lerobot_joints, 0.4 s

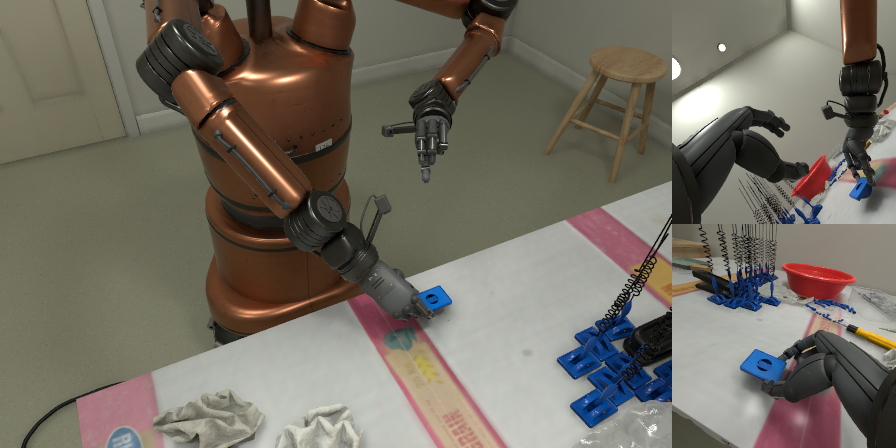R joints 13 80 23 62 23 6 -31, 677 1 29, -1 65 -76, 100 0 -1, 21, tips 13 16 105, 13 60 105, 5 38 53, -8 37 47. L joints 65 82 56 121 -62 -38 -54, 532 84 167, 77 -44 -46, -36 31 -88, 50, tips 12 -8 104, 20 -70 105, 5 -71 105, -8 -34 55. Torso joints 72. Camera 1110 -352 678, -67 32 -67, 43 90 0
{"right_j1.pos": 13.4, "right_j2.pos": 80.0, "right_j3.pos": 23.0, "right_j4.pos": 61.9, "right_j5.pos": 23.2, "right_j6.pos": 6.5, "right_j7.pos": -31.1, "right_grip.pos": 26, "right_thumb_x.pos": 13.3, "right_thumb_y.pos": 15.5, "right_thumb_z.pos": 104.7, "right_index_x.pos": 13.1, "right_index_y.pos": 60.1, "right_index_z.pos": 105.4, "right_middle_x.pos": 5.2, "right_middle_y.pos": 37.6, "right_middle_z.pos": 52.7, "right_ring_x.pos": -8.2, "right_ring_y.pos": 36.7, "right_ring_z.pos": 46.9, "left_j1.pos": 64.8, "left_j2.pos": 82.5, "left_j3.pos": 55.9, "left_j4.pos": 120.9, "left_j5.pos": -61.9, "left_j6.pos": -38.1, "left_j7.pos": -54.2, "left_grip.pos": 62, "left_thumb_x.pos": 12.2, "left_thumb_y.pos": -8.1, "left_thumb_z.pos": 104.0, "left_index_x.pos": 19.8, "left_index_y.pos": -69.9, "left_index_z.pos": 104.9, "left_middle_x.pos": 5.1, "left_middle_y.pos": -70.7, "left_middle_z.pos": 104.9, "left_ring_x.pos": -8.2, "left_ring_y.pos": -33.9, "left_ring_z.pos": 55.3, "t1.pos": 71.5}

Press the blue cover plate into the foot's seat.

{"right_j1.pos": 14.9, "right_j2.pos": 81.1, "right_j3.pos": 25.9, "right_j4.pos": 64.7, "right_j5.pos": 20.8, "right_j6.pos": -0.9, "right_j7.pos": -34.1, "right_grip.pos": 7, "right_thumb_x.pos": 15.1, "right_thumb_y.pos": 36.6, "right_thumb_z.pos": 99.6, "right_index_x.pos": 15.8, "right_index_y.pos": 37.8, "right_index_z.pos": 98.4, "right_middle_x.pos": 5.2, "right_middle_y.pos": 37.7, "right_middle_z.pos": 52.7, "right_ring_x.pos": -8.2, "right_ring_y.pos": 36.7, "right_ring_z.pos": 46.8, "left_j1.pos": 64.7, "left_j2.pos": 82.5, "left_j3.pos": 55.9, "left_j4.pos": 120.9, "left_j5.pos": -61.9, "left_j6.pos": -38.1, "left_j7.pos": -54.2, "left_grip.pos": 62, "left_thumb_x.pos": 12.3, "left_thumb_y.pos": -7.8, "left_thumb_z.pos": 104.0, "left_index_x.pos": 19.8, "left_index_y.pos": -70.2, "left_index_z.pos": 105.0, "left_middle_x.pos": 5.0, "left_middle_y.pos": -71.0, "left_middle_z.pos": 104.9, "left_ring_x.pos": -8.2, "left_ring_y.pos": -34.1, "left_ring_z.pos": 54.7, "t1.pos": 71.5}
